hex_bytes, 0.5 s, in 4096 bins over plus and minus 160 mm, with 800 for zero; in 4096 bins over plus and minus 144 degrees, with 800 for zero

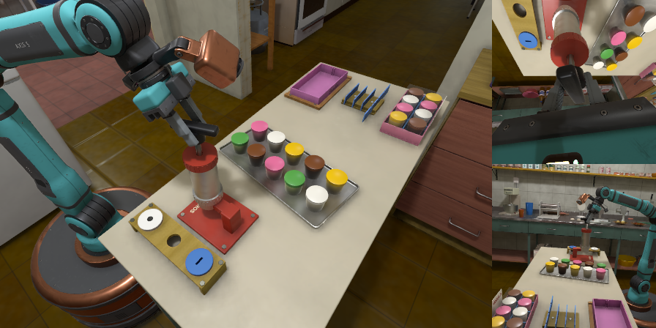R -111 353 423, 44 89 -15, 33 0 94, 36. Base. Camera 642, -3 73 69, 100 4 0

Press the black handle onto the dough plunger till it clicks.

82E7FE877800800800FFF800800800
